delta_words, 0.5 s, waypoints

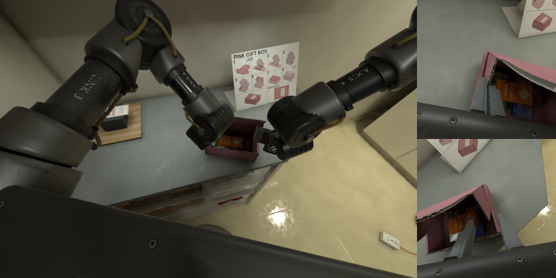R 212 471 345, 6 77 63, 95 14 -27, 39. L 9 509 418, 12 72 68, 99 -2 -15, 2. Base. Head 11 54. Camera 652, 0 81 58, 100 0 0

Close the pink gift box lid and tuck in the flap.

R right 33 up 25 near 2 tipnear 14 cw 5 tipleft 33 open 1 L right 3 tipaway 0 close 1 B500500500 E499500
